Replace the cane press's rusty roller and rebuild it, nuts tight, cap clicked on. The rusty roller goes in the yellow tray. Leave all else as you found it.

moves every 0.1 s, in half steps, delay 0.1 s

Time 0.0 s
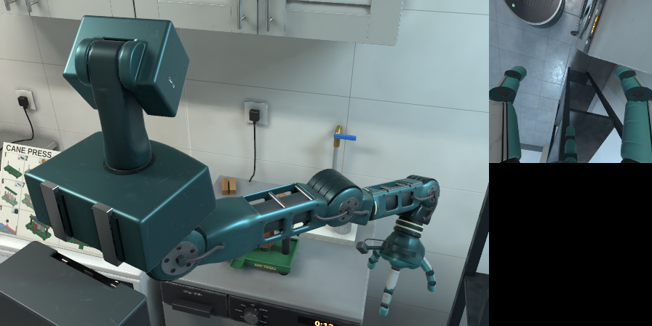C533 R586723459500600500552500585148t500416653i573542653m427542653e541646442

hold
R500494500
R500480500e500480500
R500462500e500464500
R500450500e500448500
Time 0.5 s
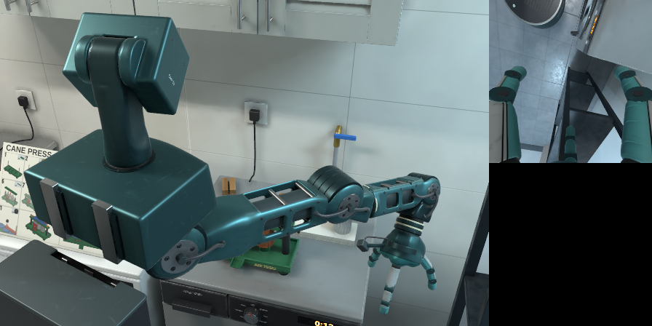C533 R586719459500600500552500585148t500416653i573542653m427542653e541642442

R498448499e502440501
R498448500e502442501
R500454500e500454500
R500472500e498480499
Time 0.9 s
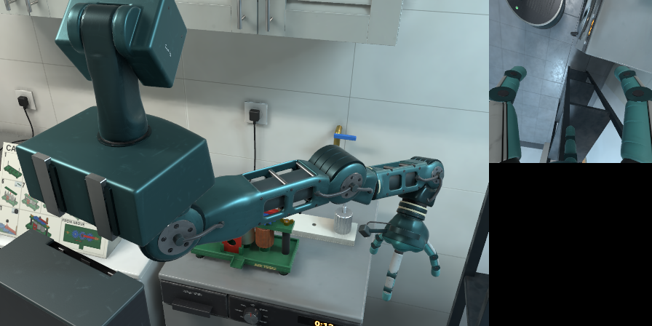C533 R586710459500600500552500585148t500416653i573542653m427542653e541632442

R500488500e496496499
hold
R500500500
hold
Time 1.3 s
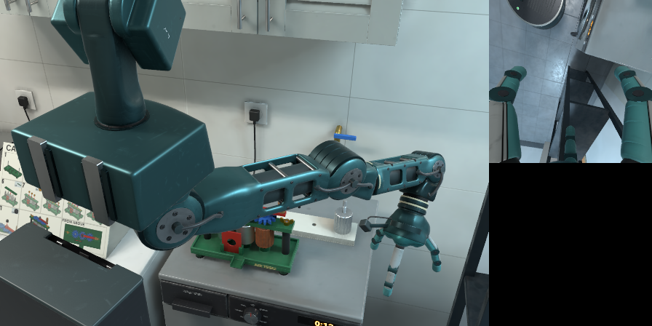C533 R586708459500600500552500585148t500416653i573542653m427542653e541630442

hold
R505502503506492500500t500504500i497498500m503498500
R510504508515482502500t500509500i492495500m508495500
R515504509517478502500t500512500i490494500m510494500
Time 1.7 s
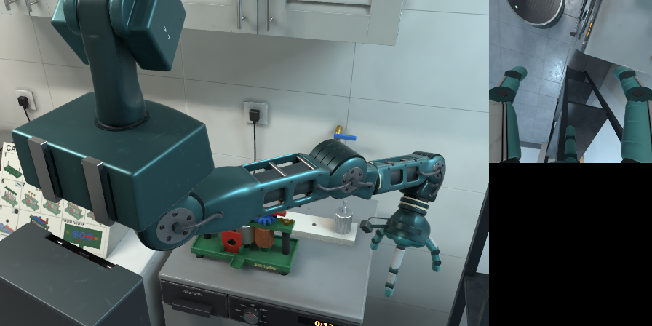C533 R587708459500600503549498587147t500418653i571541653m429541653e541629442

R510502508511484501500t500510500i491495500m509495500
Rt500507500i491495500m509495500
Rt500505500i491495500m509495500
Rt500505500i491495500m509495500
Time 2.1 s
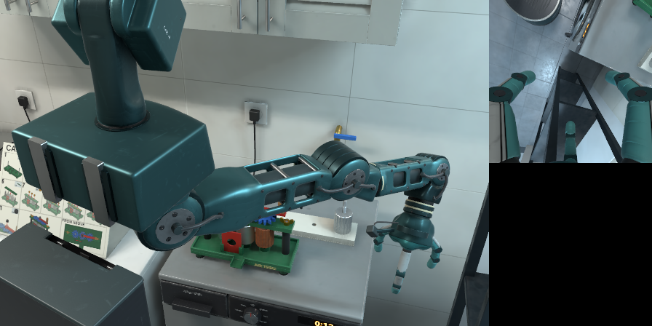C533 R588708460498600509541493591121t500431653i559534653m441534653e542629441

Rt500506500i491495500m509495500
Rt500507500i490495500m510494500
Rt500508500i490494500m510494500
Rt500508500i490494500m510494500
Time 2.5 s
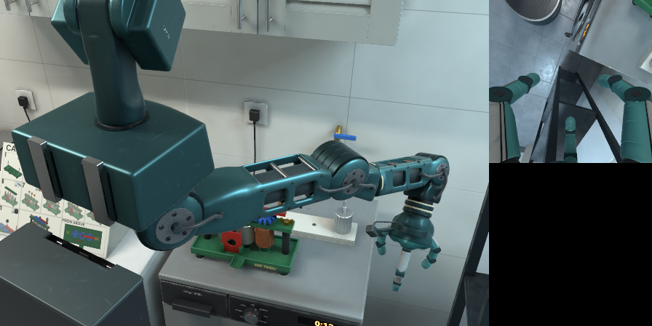C533 R588708460498600509541493591095t500439653i546527653m454527653e542629441

R500500500502500500500t500508500i490494500m510494500
R502502501504498499500t500508500i490494500m510494500
R507502502504494501500t500508500i495497500m505497500
R510504506506488500500t500510500i496497500m504497500
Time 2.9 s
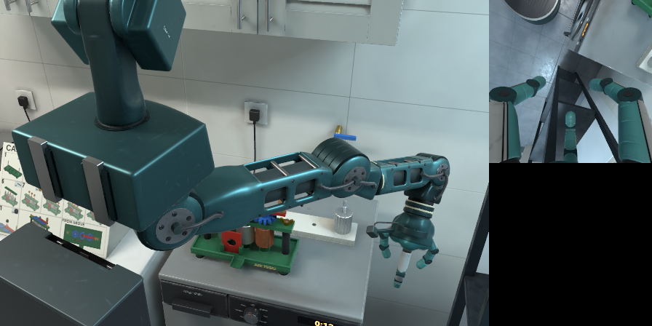C533 R589708461498599511540491591074t500448653i536521653m464521653e542628441

R512504507510484500500t500512500
R517502508514482499500t500503499i493496498m507496498e504516491
R516502506515478500500t500513497i481489494m519489494e499536486
R516504504516474500500t500502500i499499500m501499500e496546484
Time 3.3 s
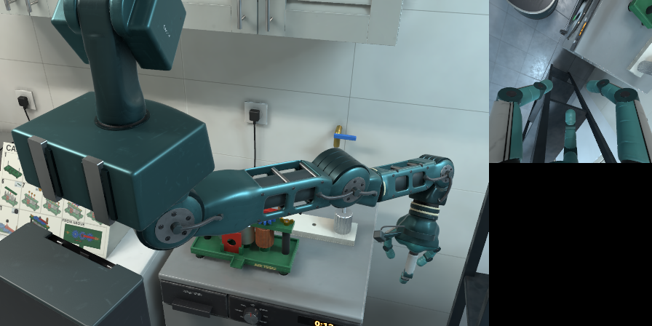C533 R591709462496598518530484594060t500458652i531518652m469518652e542632439

R517502504516468498500t500502500i505503501m495503501e494544485
R517500502517466496500e494552483
R514500497517462496500
R510498491515460494500
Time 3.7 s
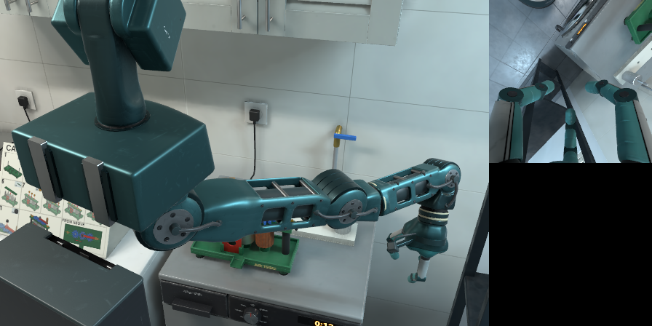C533 R595709463492595529504471596059t500461652i532519652m468519652e541645435

R506496484515458492500
R500496477512456491500
R497494470510452491500
R491492465507450488500
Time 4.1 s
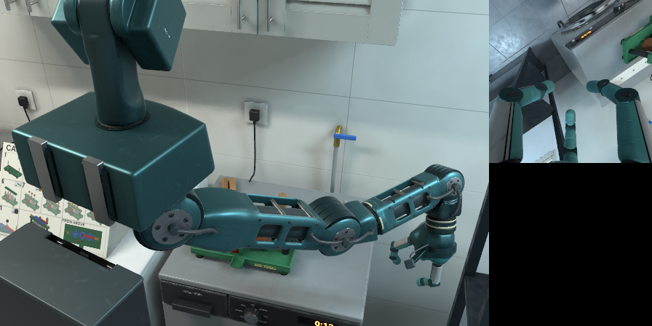C533 R595709460488593534477464590060t500461652i533519652m467519652e538654431

R488492460503452487500
R482492455500452485500
R481490449499452486500
R478490444494454485500
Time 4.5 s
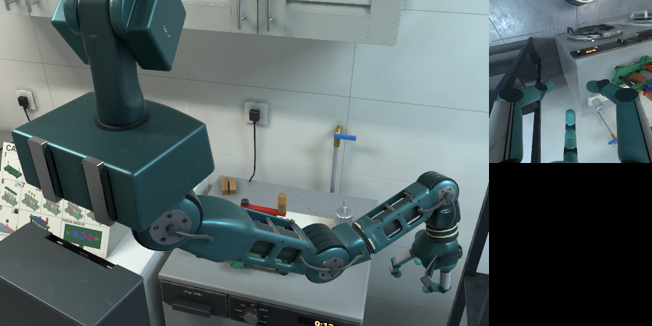C533 R592706450485594530441467574060t500461652i533519652m467519652e532668424

R475488442492456485500
R473488443490458484500
R471488443488460484500
R469488444486464487500
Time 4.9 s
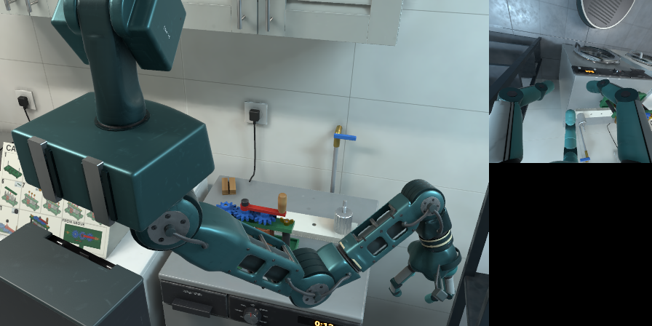C533 R588704439488597521421478557060t500461652i533519652m467519652e527676419

R472488445486468487500
R475488451486472487500
R477488456485476489500
R478488460485478491500
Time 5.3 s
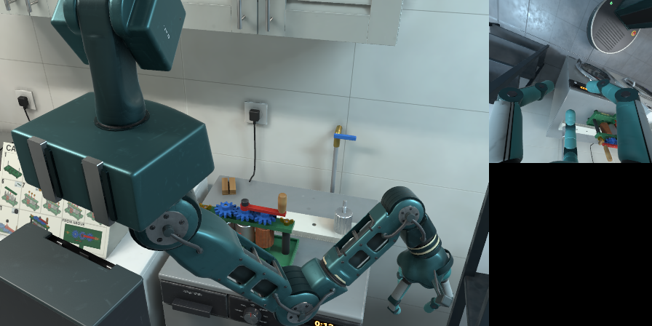C533 R582702428495599510408491539060t500461652i533519652m467519652e520683415

R482490468488482493500
R485492473492486494500
R489494480495490495500
R493496487495494497500
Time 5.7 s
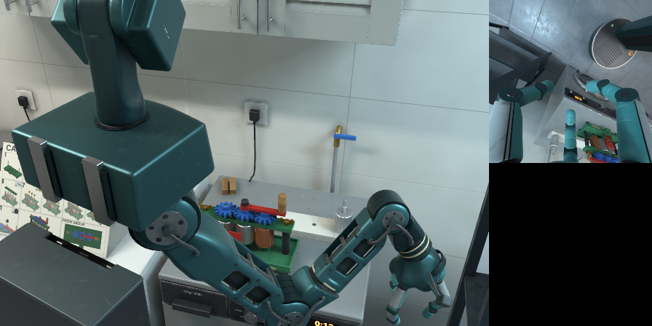C533 R579700421499600502404499528060t500461652i533519652m467519652e516687413

hold
hold
hold
hold
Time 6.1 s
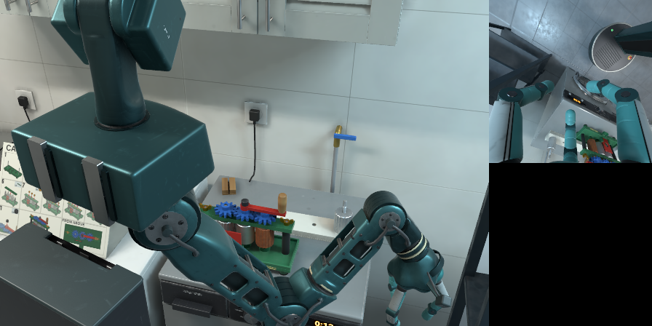C533 R578699420500600500404500527060t500461652i533519652m467519652e515687412

B500500501
B500500506
B500500514
B500500524
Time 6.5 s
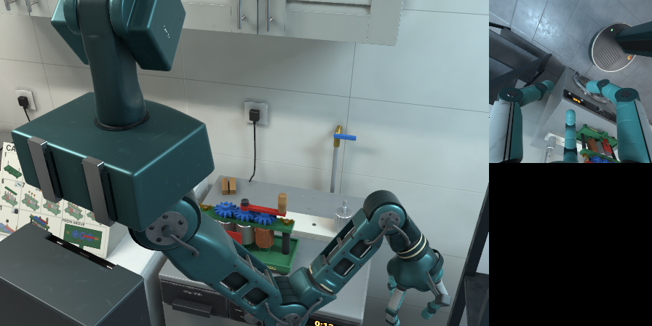C533 R578699421500600500403500526060t500461652i533519652m467519652e515687413

R499500502 B500500533
B500500542
B500500550
R498500502 B500500558
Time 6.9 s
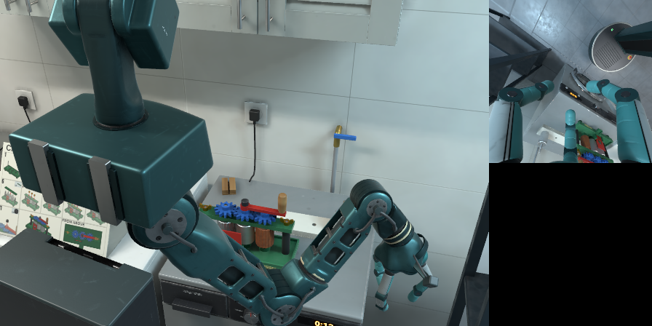C533 R573700433500600500401500516060t500461652i533519652m467519652e512687418

B500500564
B500500571
B500500576
B500500581
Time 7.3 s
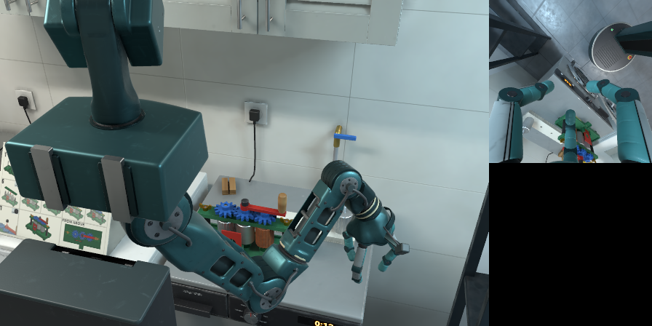C533 R562700454500600500400500497060t500461652i533519652m467519652e505687427

B500500583
R498500500 B500500586
B500500588
B500500588
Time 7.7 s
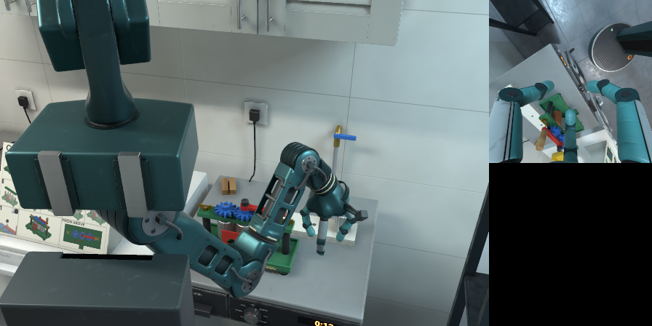C533 R542700477500600500403500474060t500461652i533519652m467519652e493687437

B500500588
B500500585
B500500583
B500500579
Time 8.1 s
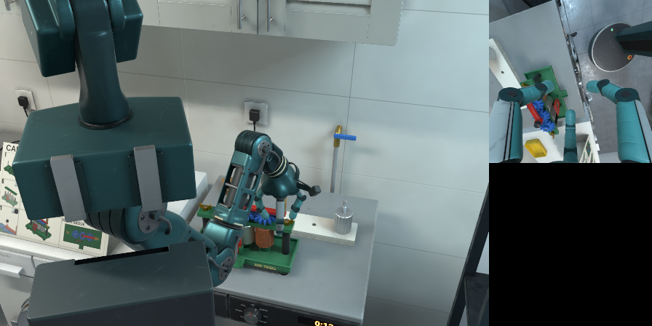C533 R516700495500600500413500451060t500461652i533519652m467519652e479687444

B500500575
B500500569
B500500563
B500500555
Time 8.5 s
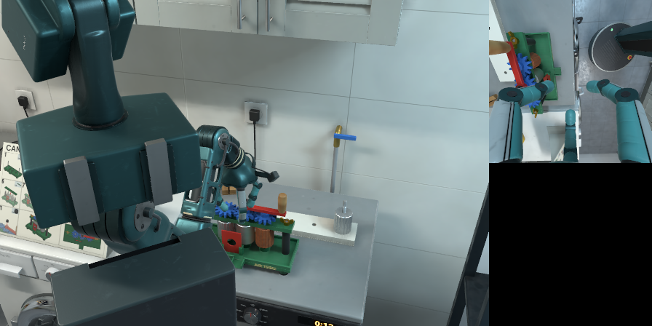C533 R491700504500600500425500434060t500461652i533519652m467519652e465687447

B500500548
R503500500 B500500539
B500500531
B500500522
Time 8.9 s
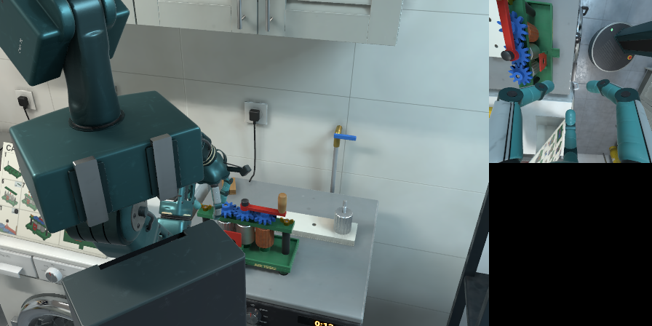C533 R474700508500600500435500424060t500461652i533519652m467519652e454687448

B500500512
R503498500 B503500501
B512500488
B525499472
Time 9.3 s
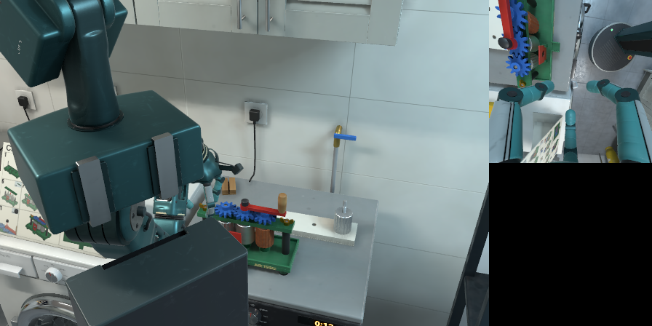C533 R472699509500600500436500423060t500461652i533519652m467519652e453687448

B539498457
R496506508 B551497445
B560497439
B565496433
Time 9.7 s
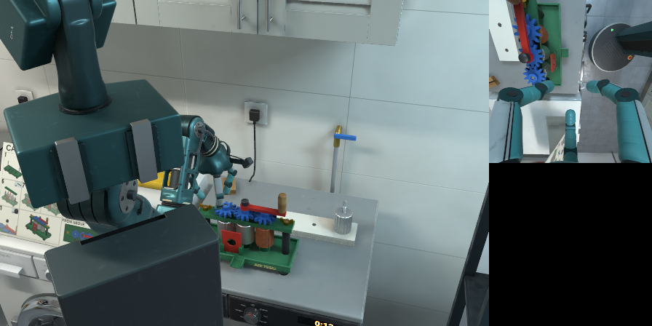C533 R480699520500600500427500432060t500461652i533519652m467519652e453687460

B565496432
B562496434
B555497443
B545498452
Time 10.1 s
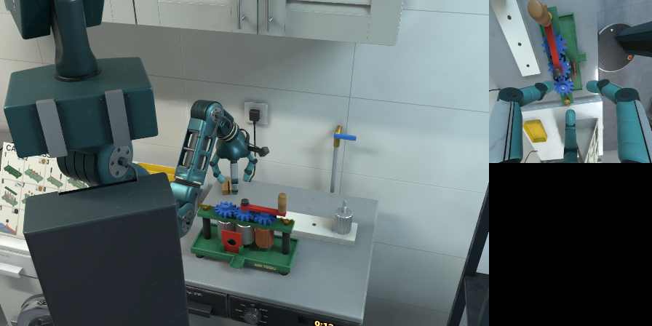C533 R492700537500600500415500447060t500461652i533519652m467519652e455687482

B533499466
R500496496 B518499481
R499496493
R498496492
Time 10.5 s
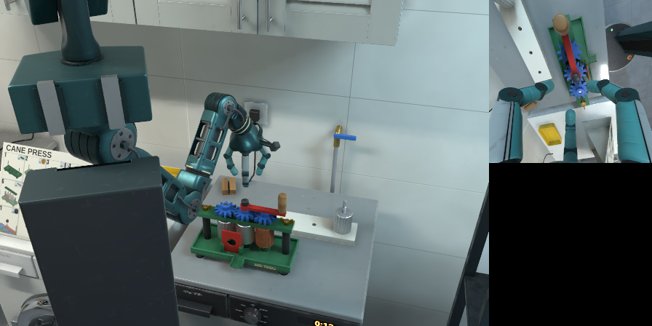C533 R499700544500600499411500454060t500461652i533519652m467519652e458687494

hold
hold
hold
hold
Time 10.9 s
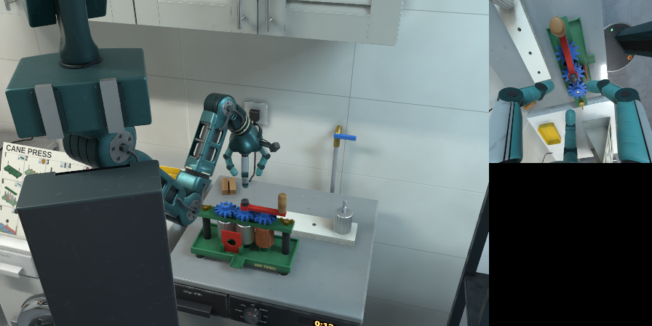C533 R499699542500600500411500454060t500461652i533519652m467519652e458687494

R498516499500508500500
R496530491500518500500
R496540486500526500500
R495542488500530500500
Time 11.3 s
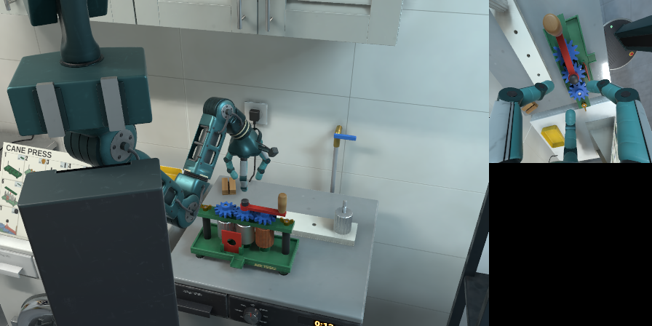C533 R498705541500600500407500464060t500461652i533519652m467519652e456689492

R495542493500526500500
R496534495498520499500
R497520496
hold
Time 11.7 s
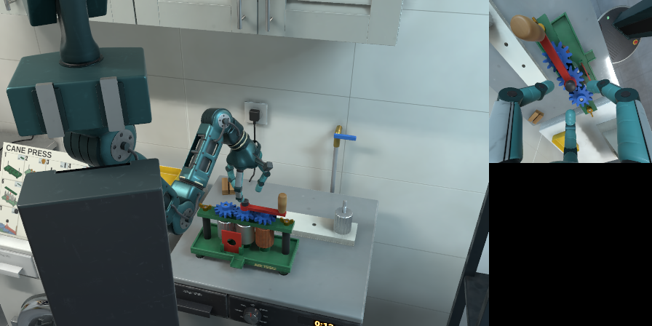C533 R498711540500600499402500478060t500461652i533519652m467519652e453691490

hold
R499498502
hold
R499500502
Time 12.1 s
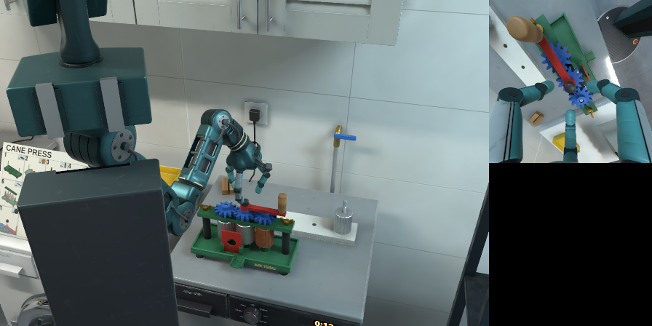C533 R498711540500600499403500478060t500461652i533519652m467519652e453691490

hold
hold
hold
R500522500502496501500
R500546500502492501500
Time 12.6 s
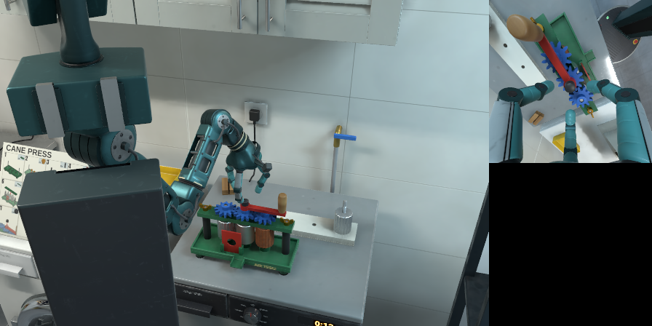C533 R498712540500600500403500477060t500461652i533519652m467519652e453692489

R500556500500492500500
R500550500
R501536498500504500500
R499522497501514498500
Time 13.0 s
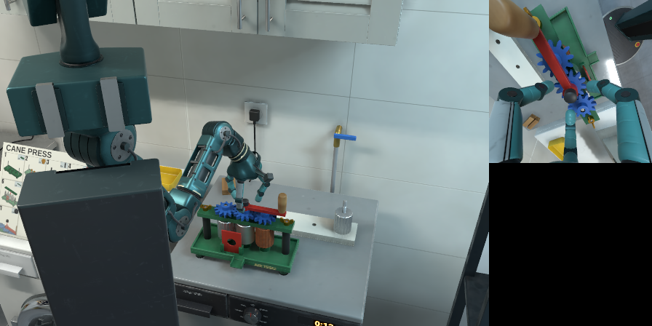C533 R498721540500600500404500473060t500461652i533519652m467519652e451694486

R500508496501526498500
R498504495500534500500
R500500496500538500500
R498500495500540500500
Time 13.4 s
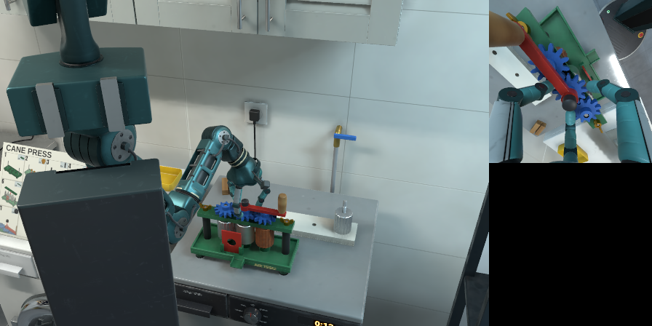C533 R498724539500600500400500492060t500461652i533519652m467519652e450694486

R498498495500540500500t500501501
R496498495500540500500
R496500495500540500500
R495500497500538500500
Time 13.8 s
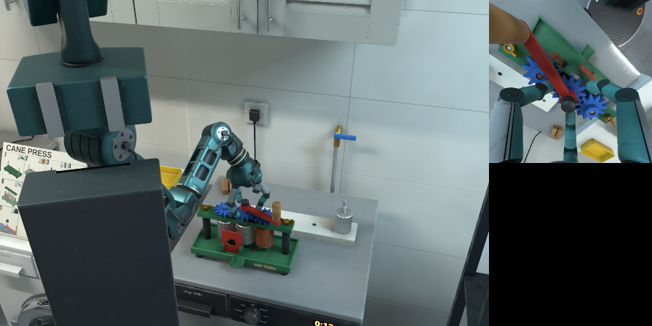C533 R497724539500600500401500517060t500461653i533519652m467519652e451693488

R495500497499530502500
R495500497497522501500
R497500496
R499498497500504500500
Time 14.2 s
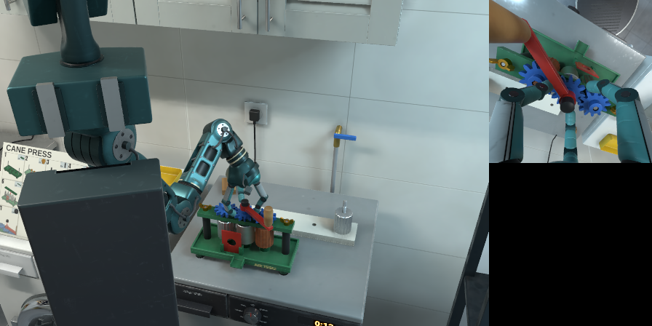C533 R497724538500600500407500538060t500461653i533519652m467519652e452691491

R499490502t500502499
R502482505
R504476509
R506478510
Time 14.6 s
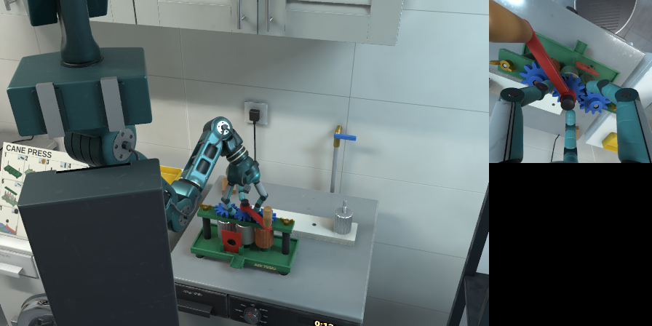C533 R497722539500600500408500540060t500462653i533519652m467519652e452690492

Rt500499500
R501496503
hold
R501500498
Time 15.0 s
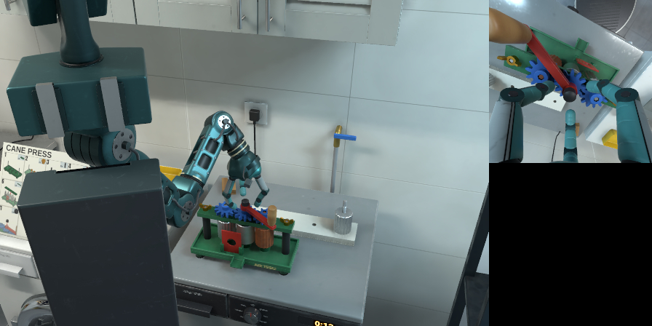C533 R498719540500600500408500540059t500462652i533519652m467519652e453689494

Rt500502500i498499500m502499500
R500502500t500508500i493496500m507496500
R499504502t500511500i490494500m510494500
R499506502t500511500i490494500m510494500
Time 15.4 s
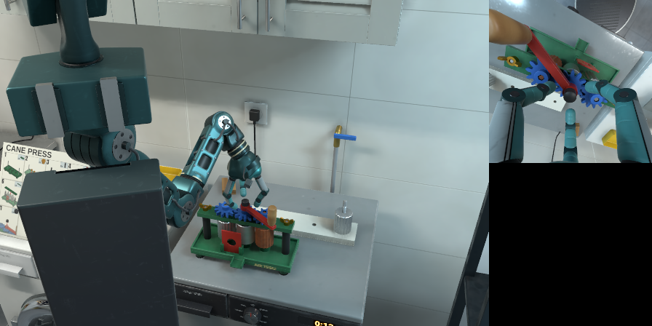C533 R498720540500600500408500539047t500469652i528516652m472516652e453689494

Rt500511500i490494500m510494500
Rt500511500i490494500m510494500
Rt500511500i490494500m510494500
Rt500506500i495497500m505497500
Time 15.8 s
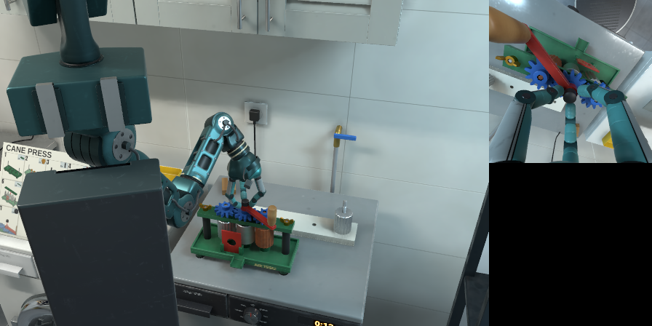C533 R498720540500600500408500539021t500481653i516509652m484509652e453689494

Rt500506496i492495495m508495495
Rt500517490i479488485m521488485
Rt500527482i468481473m532482473
Rt500528482i468481473m532482473
